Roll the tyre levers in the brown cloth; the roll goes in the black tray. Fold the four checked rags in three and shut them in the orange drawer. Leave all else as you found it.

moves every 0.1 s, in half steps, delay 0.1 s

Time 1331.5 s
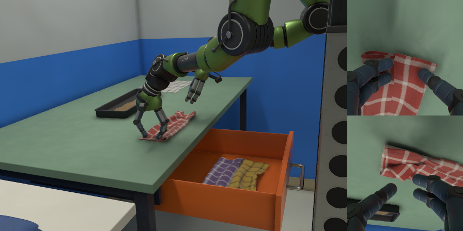C516 R512574580454589504505507400022t500480646i512519646m488518646e619502542 L475590525503600499405503530036t500527645i512474647m488474647e541506456

hold
hold
L499500498t500496500i500504500m500504500
L497500499i500505500m500505500
L496502500t500496500i500505500m500505500
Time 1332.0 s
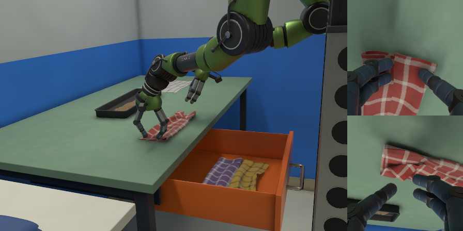C516 R512574580454589504505507400022t500480646i512519646m488518646e619502542 L475590525504600498405504530034t500526645i512475647m488475647e540506456

L496500502t500496500i500505500m500505500
L496500502t500496500i500505500m500505500
L496500502t500496500i500505500m500505500
L494500501t500496500i500505500m500505500
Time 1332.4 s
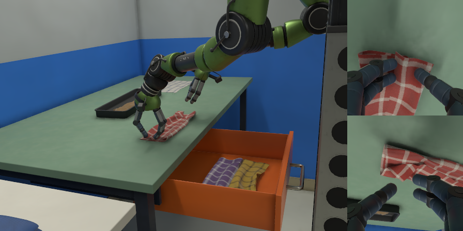C516 R512574580454589504505507400022t500480646i512519646m488518646e619502542 L474590526504600498405504530023t500521645i512481647m488481647e540506457

L494500501t500496501i500505500m500505500
L494500501t500496501i500505500m500505500
L496500500t500496500i500505500m500505500
L496502500t500495500i500505500m500505500
